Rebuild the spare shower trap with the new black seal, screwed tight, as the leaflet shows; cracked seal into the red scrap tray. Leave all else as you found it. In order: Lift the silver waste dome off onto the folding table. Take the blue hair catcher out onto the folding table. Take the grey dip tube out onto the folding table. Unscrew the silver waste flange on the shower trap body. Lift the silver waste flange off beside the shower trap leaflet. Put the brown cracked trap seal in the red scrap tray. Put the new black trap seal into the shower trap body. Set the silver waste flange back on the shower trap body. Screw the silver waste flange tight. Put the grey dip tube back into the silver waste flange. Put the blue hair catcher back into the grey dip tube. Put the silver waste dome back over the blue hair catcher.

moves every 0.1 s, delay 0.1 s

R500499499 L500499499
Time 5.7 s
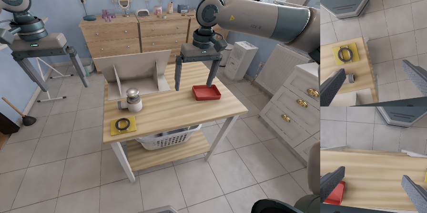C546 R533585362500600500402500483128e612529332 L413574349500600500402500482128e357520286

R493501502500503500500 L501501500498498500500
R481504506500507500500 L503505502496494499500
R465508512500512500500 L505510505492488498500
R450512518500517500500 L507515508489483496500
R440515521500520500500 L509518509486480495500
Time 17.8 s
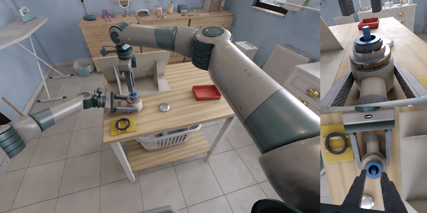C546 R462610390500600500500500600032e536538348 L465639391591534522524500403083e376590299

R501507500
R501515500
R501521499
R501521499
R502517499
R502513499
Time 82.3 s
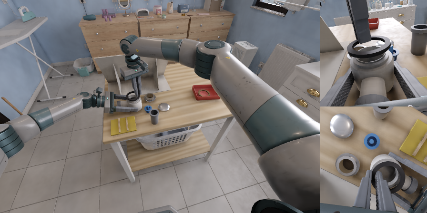C546 R468625392500600500418500443010e540550346 L464641388591534523524500403083e375592296

R501504498
R501508498
R501511498
R501510499
R501507499
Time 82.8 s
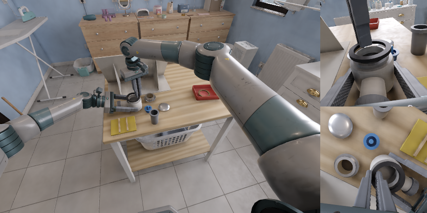C546 R468628391500600500418500443010e540552346 L464641388591534523524500403083e375592296

R501504499500500500512
hold
hold
hold
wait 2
R503485500500501500500
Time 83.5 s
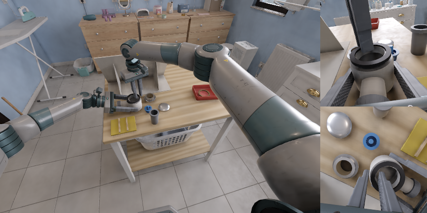C546 R468629391500600500418500443022e539553346 L464641388591534523524500403083e375592296

R507473504500502500500
R521469516501507500500
R536479527500512500500
R543503533500514500500
R541526531500513500540
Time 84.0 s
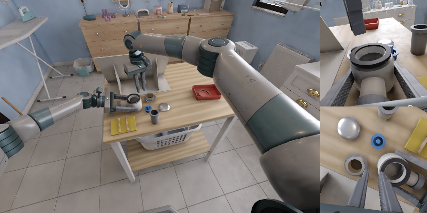C546 R476622398500600500413500452022e544549347 L464641388591534523524500403083e375592296

R529538521500509500540
R517537512501505500540
R508525504501502500520
hold
hold
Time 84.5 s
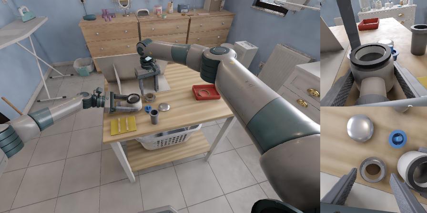C546 R483634404500600500409500459075e546556347 L464641388591534523524500403083e375592296

R501501499
hold
hold
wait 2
R501508498
R501516499
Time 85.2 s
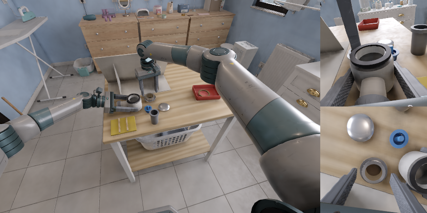C546 R483634404500600500409500459075e546556347 L464641388591534523524500403083e375592296

R501520499
R501518499
hold
hold
hold
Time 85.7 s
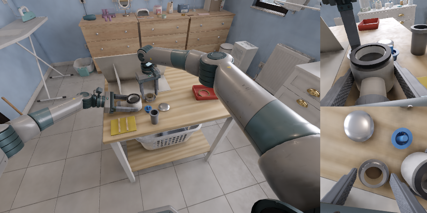C546 R483641404500600500409500459075e545560346 L464641388591534523524500403083e375592296

hold
R501500499500500501460
R501500499500500501460
R501499499500500500460
R501499499500500500490
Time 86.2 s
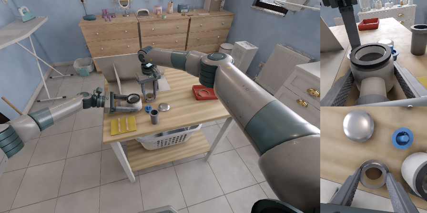C546 R483641404500600500409500459057e546560347 L464641388591534523524500403083e375592296

R500499499500500500490
R500499499500500500490
hold
hold
hold
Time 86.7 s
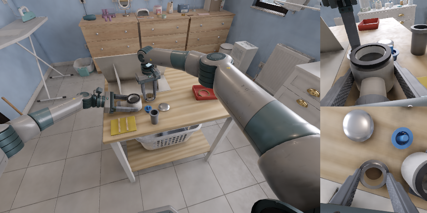C546 R483641404500600500409500459057e545560346 L464641388591534523524500403083e375592296

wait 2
R501488498
R501475498
R498457496500501500500
R494445493500502500500
R487440488500503500500
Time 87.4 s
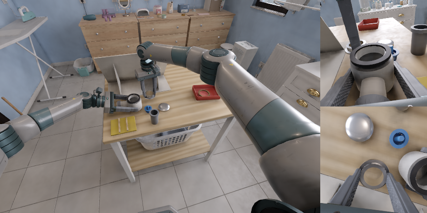C546 R482632403500600500409500459057e546555347 L464641388591534523524500403083e375592296

R480441482500505500500
R469452474500507500500
R461464467499509500500e476478495
R455482464499510500500
R456497464499510500500
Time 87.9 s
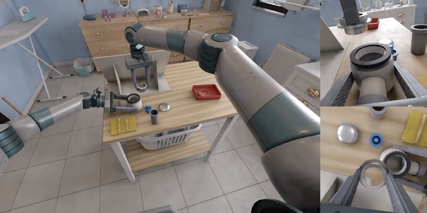C546 R470614394500600500405500468057e541544346 L464641388591534523524500403083e375592296

R466511472500508500500
R479517481
R491515490500503501500
R497509495
hold
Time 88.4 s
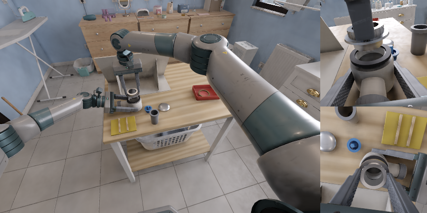C546 R461619387500600500403500475057e536546345 L464641388591534523524500403083e375592296

hold
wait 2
R502504500
R502509500
R502512500
R501512499
